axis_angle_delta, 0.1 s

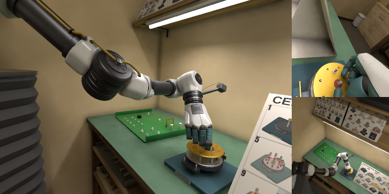R 271 -659 80, 3 -14 -99, -97 -25 0, 15, tips 18 26 107, 17 69 107, 7 44 74, -10 40 66, -22 39 59. Base. Camera -239 -648 323, 92 34 -19, 36 -93 4

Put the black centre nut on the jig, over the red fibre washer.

position: 0.2 0.1 1.9; rotation: 0.21 0.19 0.96 4.2; thumb: 0.0 0.0 0.0; index: 0.0 0.1 0.0; middle: 0.0 0.0 0.0; ring: 0.0 0.0 -0.1; little: 0.1 -0.1 -0.1
base: 0.0 0.0 0.0
